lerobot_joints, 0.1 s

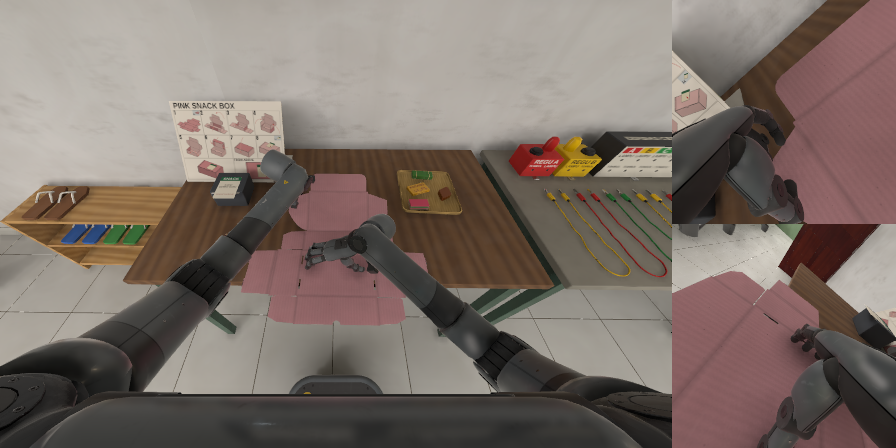R joints 16 21 -39 102 50 -70 -39, 463 4 779, 0 2 -100, 13 99 2, 96, tips 17 -37 106, 32 130 106, 6 131 107, -21 131 104. L joints 40 14 -27 66 17 -69 30, 701 138 839, -13 0 -99, -99 2 13, 29, tips 17 -15 108, 27 -76 109, 6 -44 74, -13 -40 67. Torso joints 677. Base. Head 0 52. Camera 123 0 1426, 62 0 -78, 0 -100 0
{"right_j1.pos": 16.0, "right_j2.pos": 20.9, "right_j3.pos": -38.6, "right_j4.pos": 102.2, "right_j5.pos": 50.2, "right_j6.pos": -69.9, "right_j7.pos": -39.0, "right_grip.pos": 100, "right_thumb_x.pos": 16.8, "right_thumb_y.pos": -37.3, "right_thumb_z.pos": 105.9, "right_index_x.pos": 31.8, "right_index_y.pos": 129.6, "right_index_z.pos": 106.1, "right_middle_x.pos": 5.6, "right_middle_y.pos": 131.2, "right_middle_z.pos": 107.4, "right_ring_x.pos": -20.5, "right_ring_y.pos": 130.8, "right_ring_z.pos": 103.8, "left_j1.pos": 40.5, "left_j2.pos": 14.3, "left_j3.pos": -26.8, "left_j4.pos": 65.6, "left_j5.pos": 16.7, "left_j6.pos": -69.3, "left_j7.pos": 29.7, "left_grip.pos": 30, "left_thumb_x.pos": 17.4, "left_thumb_y.pos": -14.6, "left_thumb_z.pos": 107.9, "left_index_x.pos": 26.6, "left_index_y.pos": -75.8, "left_index_z.pos": 109.3, "left_middle_x.pos": 5.6, "left_middle_y.pos": -43.7, "left_middle_z.pos": 74.5, "left_ring_x.pos": -13.1, "left_ring_y.pos": -40.2, "left_ring_z.pos": 66.7, "t1.pos": 676.9, "forward.pos": 0.0, "left.pos": 0.0, "turn_left.pos": 0.0, "pan.pos": 0.0, "tilt.pos": 51.5}

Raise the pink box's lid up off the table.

{"right_j1.pos": 16.0, "right_j2.pos": 20.6, "right_j3.pos": -38.7, "right_j4.pos": 100.4, "right_j5.pos": 50.6, "right_j6.pos": -69.2, "right_j7.pos": -39.8, "right_grip.pos": 100, "right_thumb_x.pos": 16.0, "right_thumb_y.pos": -31.3, "right_thumb_z.pos": 110.9, "right_index_x.pos": 31.6, "right_index_y.pos": 129.4, "right_index_z.pos": 106.2, "right_middle_x.pos": 5.6, "right_middle_y.pos": 123.2, "right_middle_z.pos": 112.3, "right_ring_x.pos": -20.4, "right_ring_y.pos": 130.9, "right_ring_z.pos": 104.3, "left_j1.pos": 41.2, "left_j2.pos": 13.9, "left_j3.pos": -27.1, "left_j4.pos": 63.8, "left_j5.pos": 17.0, "left_j6.pos": -68.4, "left_j7.pos": 29.4, "left_grip.pos": 29, "left_thumb_x.pos": 17.7, "left_thumb_y.pos": -14.2, "left_thumb_z.pos": 107.3, "left_index_x.pos": 26.6, "left_index_y.pos": -74.2, "left_index_z.pos": 109.2, "left_middle_x.pos": 5.6, "left_middle_y.pos": -43.7, "left_middle_z.pos": 74.6, "left_ring_x.pos": -13.1, "left_ring_y.pos": -40.2, "left_ring_z.pos": 67.2, "t1.pos": 676.1, "forward.pos": 0.0, "left.pos": 0.0, "turn_left.pos": 0.0, "pan.pos": 0.0, "tilt.pos": 51.5}
